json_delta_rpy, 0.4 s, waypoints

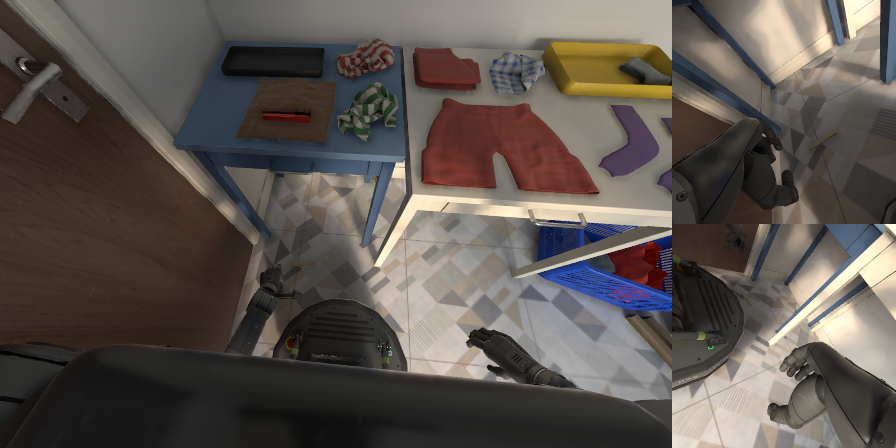R 109 -381 523, -6 -5 -100, 82 57 -8, 50, tips 15 14 124, 21 79 125, 4 79 125, -13 79 122, -27 82 110. L 292 249 334, 1 0 -100, -98 -22 -1, 19, tips 16 -23 107, 17 -71 108, 6 -44 74, -10 -40 66, -21 -39 60. Base. Head 5 55. Camera 141 5 1229, 42 5 -91, 9 -100 -2

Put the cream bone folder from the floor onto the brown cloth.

{"right": {"position": {"x": 1.2, "y": 0.1, "z": -0.3}, "rotation": {"roll": 0.0, "pitch": 0.4, "yaw": 0.3}, "thumb": {"thumb_x": 0.0, "thumb_y": -0.2, "thumb_z": 0.0}, "index": {"index_x": 0.0, "index_y": 0.1, "index_z": 0.0}, "middle": {"middle_x": 0.1, "middle_y": -0.3, "middle_z": -0.1}, "ring": {"ring_x": 0.0, "ring_y": 0.2, "ring_z": 0.0}, "little": {"little_x": 0.1, "little_y": 0.2, "little_z": 0.0}}, "left": {"position": {"x": 0.6, "y": 0.1, "z": -0.6}, "rotation": {"roll": 0.0, "pitch": 0.2, "yaw": 0.0}, "thumb": {"thumb_x": 0.0, "thumb_y": -0.3, "thumb_z": 0.3}, "index": {"index_x": -0.6, "index_y": 0.1, "index_z": 0.2}, "middle": {"middle_x": 0.0, "middle_y": 0.2, "middle_z": 0.1}, "ring": {"ring_x": -0.3, "ring_y": 0.3, "ring_z": 0.4}, "little": {"little_x": 0.4, "little_y": 0.0, "little_z": -0.7}}, "base": {"forward": 102.6, "left": 0.0, "turn_left": -0.1}}
